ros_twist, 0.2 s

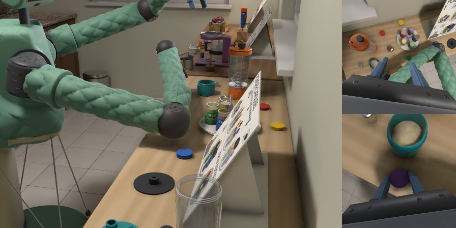R 700 0 19, 40 10 -91, 24 -97 0, 50. L 712 -170 404, 25 -33 -91, -80 -61 0, 61. Camera 306 -1674 575, 18 91 -36, 98 -20 0

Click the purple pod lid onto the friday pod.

right_twist: {linear: {x: -0.004, y: -0.031, z: 0.126}, angular: {x: 0.00, y: 0.00, z: -0.04}}
right_gripper: {position: 0.040}
left_twist: {linear: {x: 0.003, y: -0.001, z: -0.002}, angular: {x: 0.00, y: 0.00, z: 0.00}}
left_gripper: {position: 0.061}
